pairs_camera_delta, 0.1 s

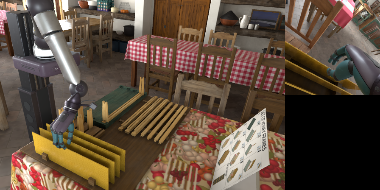R -320 204 918, -6 89 45, -48 37 -80, 16, tips 15 31 124, 23 62 126, 7 62 125, -10 40 66, -22 39 59. Base. Camera 1526, 5 -89 -45

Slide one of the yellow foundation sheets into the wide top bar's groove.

position x=+0 y=+4 z=+2 grip=-1 thumb thumb_x=+0 thumb_y=+0 thumb_z=+0 index index_x=+1 index_y=+0 index_z=+0 middle middle_x=+0 middle_y=+1 middle_z=+0 ring ring_x=+0 ring_y=+0 ring_z=+0 little little_x=+0 little_y=+0 little_z=+0 | base forward=+0 left=+0 turn_left=+0.0
